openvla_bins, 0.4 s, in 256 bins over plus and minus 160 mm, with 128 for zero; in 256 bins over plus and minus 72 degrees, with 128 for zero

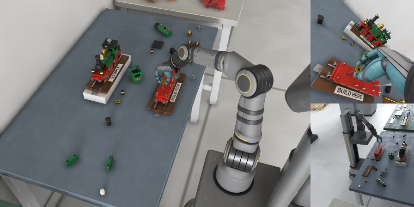R 33 -97 1345, 2 67 74, -84 -39 38, 15, tips 13 23 104, 21 51 105, 5 50 105. Base. Camera 1061, -1 -68 -74

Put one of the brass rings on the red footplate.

128 140 141 128 128 128 0 128 128 128 128 128 128 128 127 127 128 128 128
